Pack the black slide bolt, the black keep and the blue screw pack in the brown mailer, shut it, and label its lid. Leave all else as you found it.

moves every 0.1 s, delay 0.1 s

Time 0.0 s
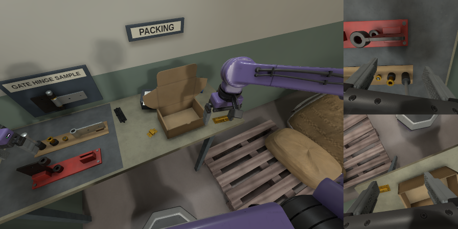C550 R547611333500600500402500482094e612540282 L356628306500600500402500482094e410524266

hold
L498494493
L495486482
L490477464
L485473446
L481471433
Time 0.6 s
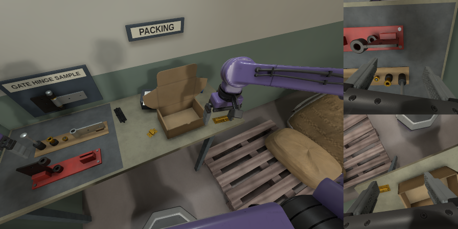C550 R547611332500600500402500482094e612540282 L353623298500600500402500482094e411521262

L480471427
L482474433e505483469
L486479445e509489485
L491486463e509495498
L495492481
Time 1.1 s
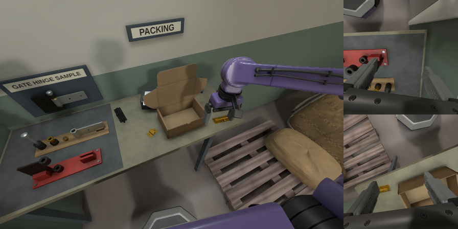C549 R547611333500600500402500482094e613540282 L346613274500600501402500482094e412512247

hold
hold
hold
hold
B500500497
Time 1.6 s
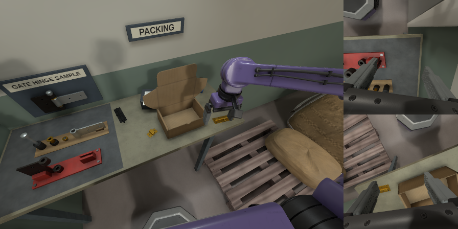C550 R547611333500600500402500482094e613540282 L345611268500600500402500482094e413512247

B500500489
B500500478
R501500500 L501500501 B500500467
B500500457
R502500500 B500500447
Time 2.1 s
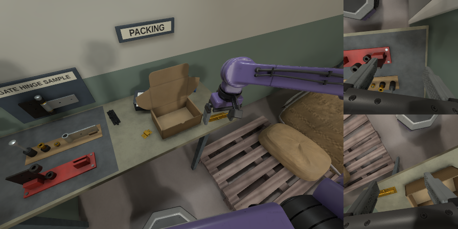C550 R547611333500600500402500482094e612540284 L345611269500600500402500482094e413512246

L501500501 B500500438
R501500499 B500500432
R501500499 L501499501 B500500426
B500500422
B500500418
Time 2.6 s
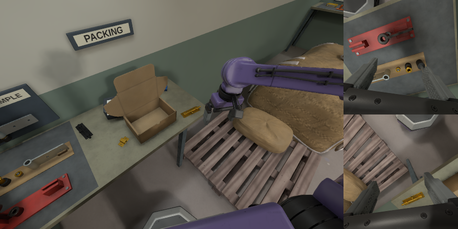C550 R548611332500600500402500482094e611540285 L345611269500600500402500482094e412512245

B500500417
L500500500 B500500417
B500500419
B500500422
B500500427
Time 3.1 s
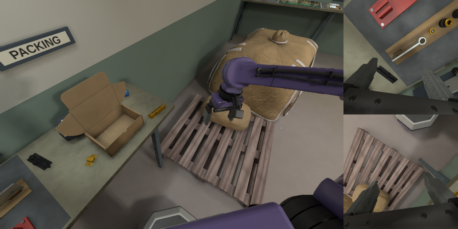C550 R548611332500600500402500482094e613540282 L345611269500600500402500482094e413512247

B500500433
B500500440
B500500448
B500500458
R499500500 L499500499 B500500469
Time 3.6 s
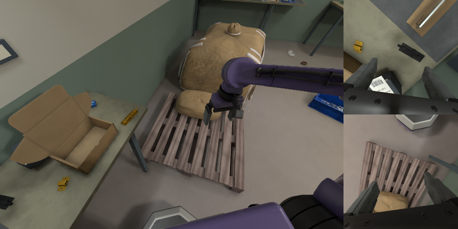C550 R548611332500600500402500482094e613540282 L345611269500600500402500482094e413512247

L499500498 B500500480
B500500490
R498499500 L499501498 B506500498
B517500501
B532500501
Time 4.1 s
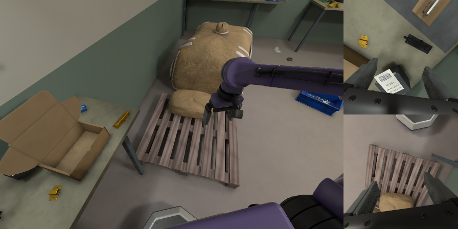C549 R547610333500600500402500482094e613540282 L345611269500600500402500482094e413512248

B545500501
B555500501
B561500501
B562500500
L500499499 B560500500
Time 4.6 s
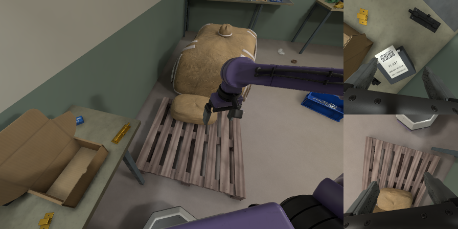C550 R547611332500600500402500482094e613540278 L345611268500600500402500482094e414512244

B555500501
B546500501
B534500500
B519500500
R501498496 B507500502
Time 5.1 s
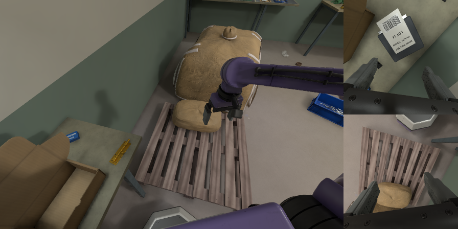C550 R547611332500600499402500482094e613540279 L345611268500600499402500482094e413512245

B500500508
B499500516
B499500527
R498501502 L499501501 B500500536
L499501500 B500500545
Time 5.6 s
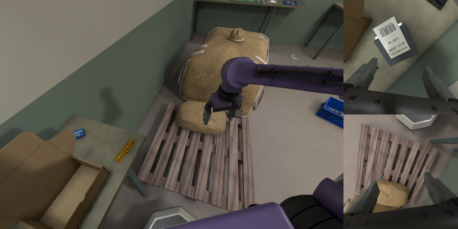C549 R547611333500600500402500482094e612540282 L345611269500600500402500482094e413512248

B500500552
B500500560
L500500498 B500500566
B500500572
R499500501 B500500577
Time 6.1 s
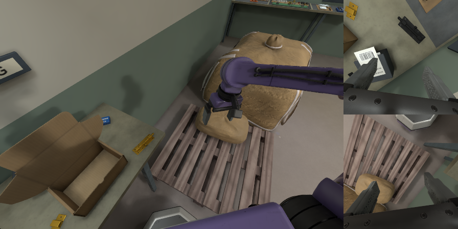C550 R547611333500600500402500482094e614540279 L345611268500600500402500482094e414512249

L499500499 B500500581
B500500583
B500500584
B500500585
B500500585
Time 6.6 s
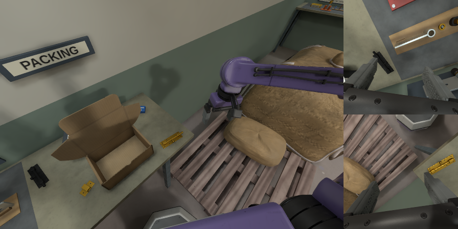C550 R547611333500600500402500482094e612540282 L345611268500600500402500482094e413512247

B500500583
B500500580
B500500576
B500500571
B500500565
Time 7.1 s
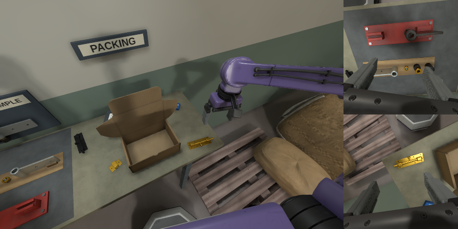C550 R547611333500600500402500482094e614539280 L345611268500600500402500482094e414512249

B500500558
B500500550
R501500499 L501499501 B500500542
B500500534
B500500525
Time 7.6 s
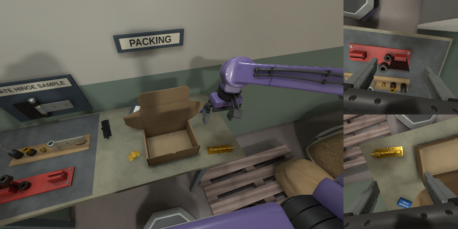C550 R547611333500600500402500482094e613539281 L345611268500600500402500482094e413512248

R501500500 L501500501 B500500515
R502500500 L501500502
hold
hold
hold
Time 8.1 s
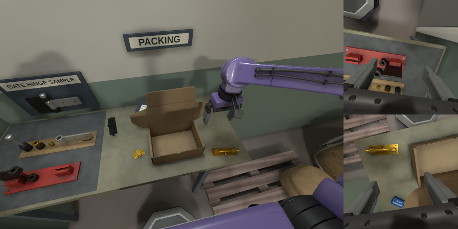C550 R547611333500600500402500482094e612540282 L345611268500600500402500482094e413512247

hold
R500500501500499500460
R504504505500492502460
R509510512501483505473
R515519523502472509500
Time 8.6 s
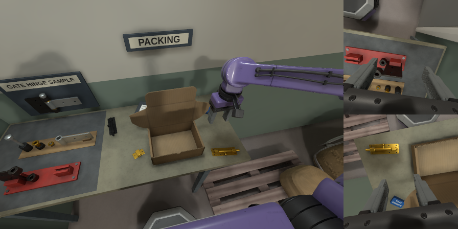C550 R548611333500600500402500479054e613540282 L345611269500600500402500482094e413512247

R519527534504464511500
R520533543505461511500
R519536547506462511500
R515534543506468509500
R512530538506473508500
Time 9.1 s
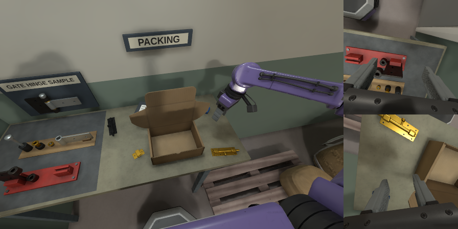C550 R555624349483599500428488431050e618553285 L345611268500600500402500482094e413512247

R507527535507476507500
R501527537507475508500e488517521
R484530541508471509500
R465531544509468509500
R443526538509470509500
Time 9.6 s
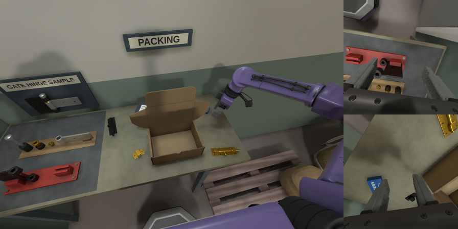C549 R557635364472596500458488410050e613560294 L345611269500600500402500482094e413512247

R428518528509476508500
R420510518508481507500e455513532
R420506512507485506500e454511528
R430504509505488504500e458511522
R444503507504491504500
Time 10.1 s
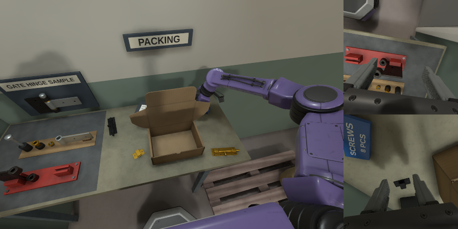C550 R526643376462592499496497400050e594566309 L345611269500600500402500482094e413512247

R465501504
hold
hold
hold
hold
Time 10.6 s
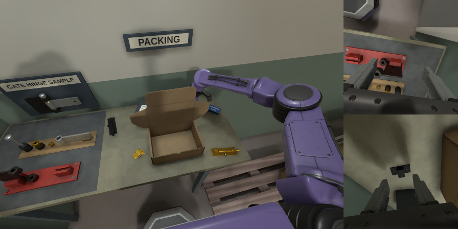C550 R515644377459591499502500400050e585569314 L345611269500600500402500482094e413512247

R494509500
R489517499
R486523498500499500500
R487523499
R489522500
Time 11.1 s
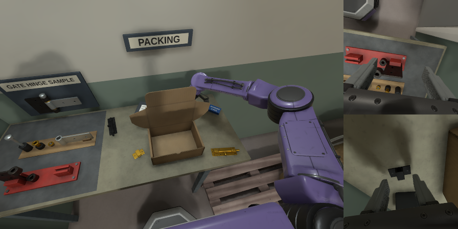C550 R511649377459591499502500400050e583571315 L345611268500600500402500482094e413512247

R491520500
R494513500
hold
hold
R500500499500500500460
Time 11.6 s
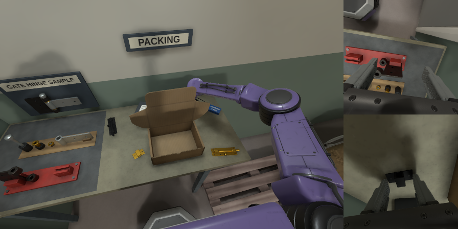C550 R508656377459591499503500400050e578574316 L345611268500600500402500482094e413512247

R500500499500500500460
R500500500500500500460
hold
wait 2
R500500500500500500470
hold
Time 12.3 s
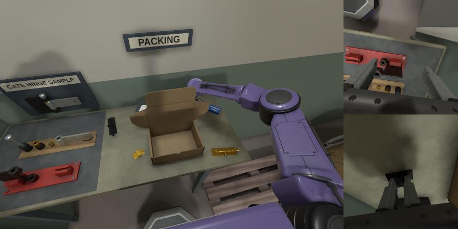C550 R508656377459591499503500400017e578574316 L345611269500600500402500482094e413512247

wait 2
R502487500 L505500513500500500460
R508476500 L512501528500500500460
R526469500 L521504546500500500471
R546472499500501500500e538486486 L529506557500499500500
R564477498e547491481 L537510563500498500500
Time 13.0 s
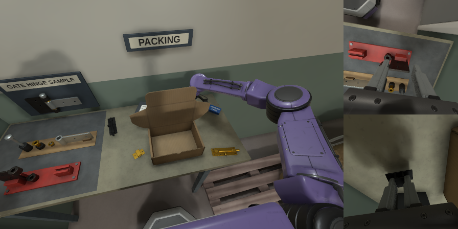C550 R513648377459591499502500400017e582571315 L350612279500600500402500482048e415513251

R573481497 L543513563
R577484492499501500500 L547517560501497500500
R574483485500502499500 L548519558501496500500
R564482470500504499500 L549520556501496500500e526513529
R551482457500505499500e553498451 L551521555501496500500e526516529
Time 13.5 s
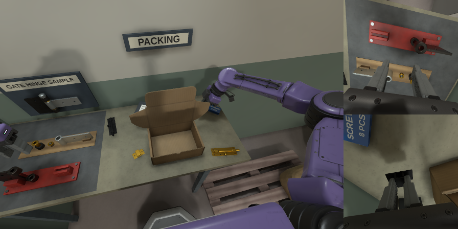C550 R540641374459591500500500400017e602567304 L366617302500600499402500478048e424516263

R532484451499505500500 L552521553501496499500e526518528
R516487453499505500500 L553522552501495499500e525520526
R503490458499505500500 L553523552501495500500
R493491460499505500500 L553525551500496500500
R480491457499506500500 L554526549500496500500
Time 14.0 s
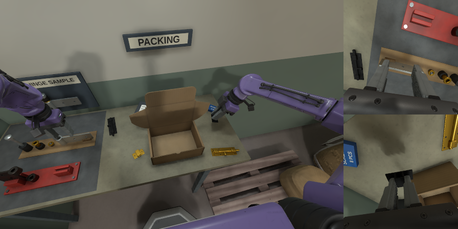C550 R554634356460591504492501400017e621567285 L388627326500600500404500472048e435525275

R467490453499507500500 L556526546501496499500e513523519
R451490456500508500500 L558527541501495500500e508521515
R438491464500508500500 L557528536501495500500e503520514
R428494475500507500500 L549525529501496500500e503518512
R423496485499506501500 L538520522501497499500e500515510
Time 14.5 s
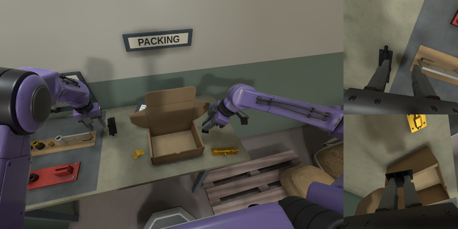C549 R536630338461592509480501402017e623567281 L415640346499600499406499465048e442535283

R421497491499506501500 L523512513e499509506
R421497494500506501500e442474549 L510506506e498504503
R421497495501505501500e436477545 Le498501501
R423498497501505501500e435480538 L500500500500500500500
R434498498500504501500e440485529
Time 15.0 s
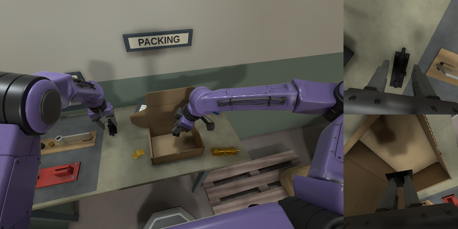C550 R503629334462592511472500404017e603555301 L423644350500600500407500463048e442539286

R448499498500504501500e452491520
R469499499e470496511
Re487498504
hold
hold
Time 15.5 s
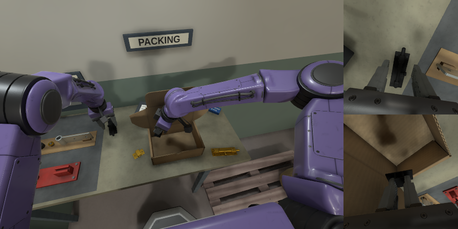C550 R486629333462592513468500405017e584550310 L423644350500600500407500463048e442539286

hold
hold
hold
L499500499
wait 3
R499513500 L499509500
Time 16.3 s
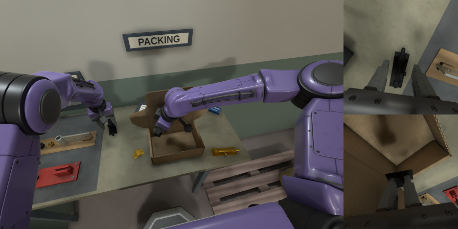C550 R486629334462591513468500405017e584550309 L423644350500600500407500463048e442539286

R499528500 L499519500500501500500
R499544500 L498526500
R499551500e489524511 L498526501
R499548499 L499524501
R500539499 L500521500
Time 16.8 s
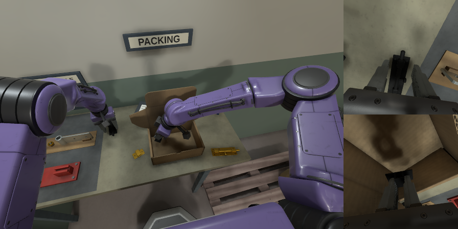C550 R485643334462592513468500405017e581555312 L422652350500600500407500463048e441543288

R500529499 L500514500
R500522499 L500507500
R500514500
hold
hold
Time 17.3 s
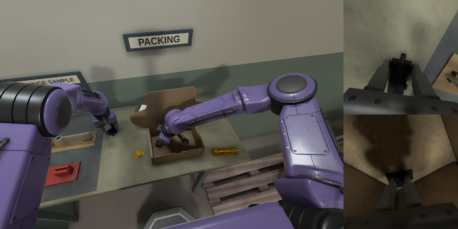C550 R485655334462591513468500405017e578562315 L422657350500600500407500463048e440547290

R500500500500500500513 L500499499500500500460
L500500499500500500460
L500500500500500500466
hold
hold
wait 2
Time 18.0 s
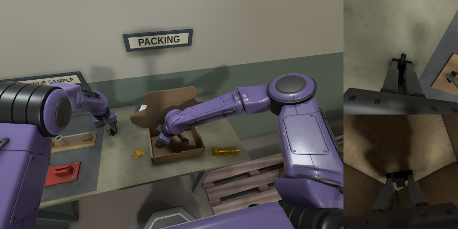C550 R485655334462591513468500405030e578562315 L422657350500600500407500463016e440547290

hold
hold
L501500500
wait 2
R503487500 L500486500500501500500
R509473500e516488493 L498473498500503500500
R528464502e536485485 L492467492501510500500
R549464503500500499500e552488477 L488470483501517500500
R567468505499501499500e566493467 L491476475500522500500
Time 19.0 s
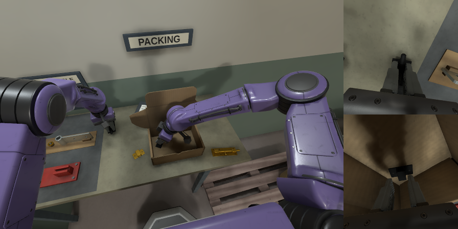C550 R488648334462591513468500405030e583558312 L422651349500600500406500467016e441542287

R575472505499501498500e570499459 L499478468500523500500
R579475506498501498500e568506452 L513476458500523501500
R580476505499500498540e564513446 L525471448500522500500
R580476505499500498540e557519443 L535466442500521500500
R580476505499501498539e549524442 L540465441499519500500
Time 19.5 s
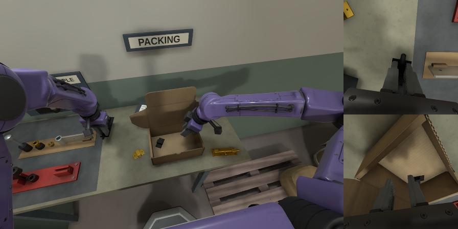C550 R519635336463592513467500406038e611558294 L423640335500600501400500500016e440526276

R580477507498501497500e539529446 L544466443499518500500
R579480513498502496500 L547469447499517500500
R574486525497503494500 L554472453499517500500e512473448
R565493538496504491500 L561477461499517500500e504480456
R544503549495505489500 L568484476499516500500e498489475
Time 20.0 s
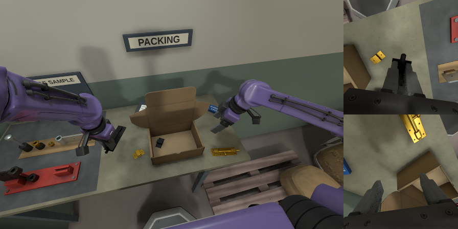C550 R552626341467594512465499406077e627570273 L442626311500600500404500527016e448510254

R521512555494506487500 L572493492500515499500e494498498
R501518553495506488500 L573503511500512499500e494509524
R490520548496506489500 L571511525500510499500e499519541
R485520544497505491500 L569515534500508499500e506528550
R482522544497505491500 L566517535500508499500e510533550
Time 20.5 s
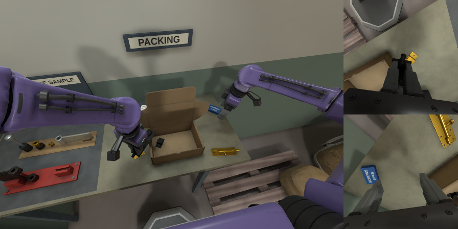C550 R562630362483598506458498409077e617560289 L472624308499600500412499547016e448510254

R479525551497505490500 L557515531501506498500e510532542
R475529557496506489500 L544512525501505498500e507528534
R474528553497505491500 L526507516e503518521
R477524543499503494500 L512503508e500509511
R485515526 Le499503504
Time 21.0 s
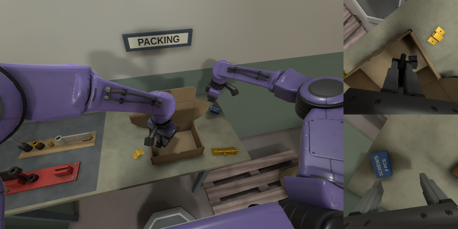C550 R554641383497600500451498413077e590561310 L493630320500600499417500556016e451522270

R494507512501501498500
hold
hold
R499500500
R501500500 L500502500
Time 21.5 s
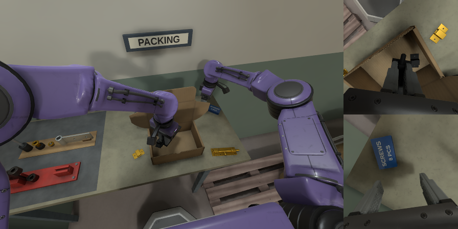C550 R551645390500600500449500414077e580566315 L494630321500600500417500555016e451523272

R514501498 L500513500
R530503497 L501527500e503514513
R544506495 L501542500e499525523
R548511495500499500500 L502550500e498531527
R536519496 L501547500e497531525
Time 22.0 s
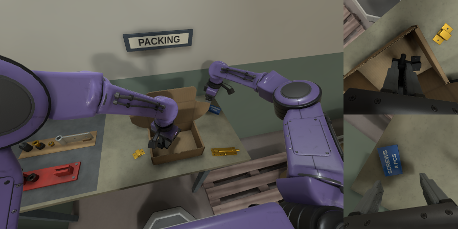C550 R558645389500600500449500414077e585566313 L495638321500600500417500555016e452527276

R519525498 L500538500e497527520
R505528499500500500500 L500528500e495522516
R500526500 L500522500e494518513
R500518500 L500513500e496512508
L500506499e498505503
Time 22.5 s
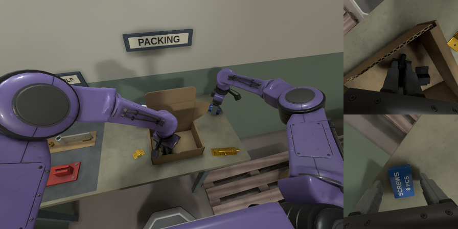C550 R568655388500600500450500413077e589571312 L495655321500600500417500555016e450539285

Le499501500
R500499499500500500463 L500500499500500500512
hold
hold
hold
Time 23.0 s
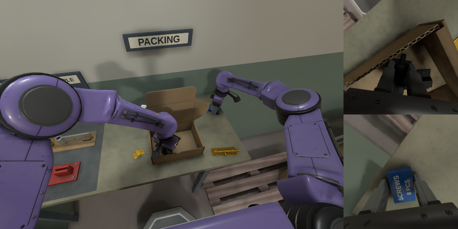C550 R568657388500600500450500413054e588572313 L495656321500600500417500555028e450540286

hold
hold
R500484499 L499485500
R500470498 L498468500500499500500
R501459494500499500500 L491447501500493497500
R502460486500496500500 L482437500499485494500
